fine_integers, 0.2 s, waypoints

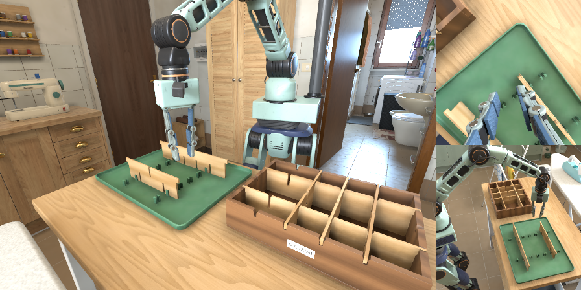R 602 -130 149, 0 0 -100, 82 -57 0, 30. Base. Camera 1035 201 364, -83 -43 -36, -45 89 -4
60207,-13011,14869,-27811,-14558,-53,3000,0,0,0

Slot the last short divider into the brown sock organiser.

60470,-17126,14569,-26635,-16727,-143,3000,-13,9,0
